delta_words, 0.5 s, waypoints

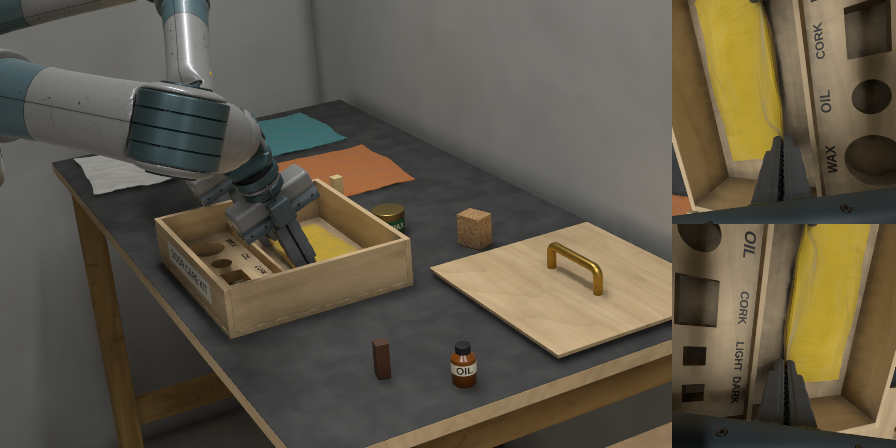R -96 712 1529, 34 93 16, 84 -37 40, 3. L -178 712 1697, 33 93 17, -84 37 -40, 3. Base. Camera 741, -3 38 92, 100 9 0

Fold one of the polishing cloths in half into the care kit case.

R right 0 tipaway 0 open 15 L right 0 tipaway 0 open 15 B500500500
